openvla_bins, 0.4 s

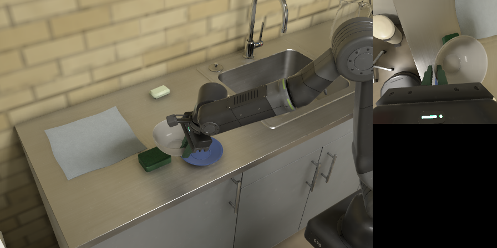R -4 81 1157, -31 63 71, -34 -78 53, 12. Camera 1833, -1 -77 -64

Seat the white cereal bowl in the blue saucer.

177 122 167 128 144 141 1
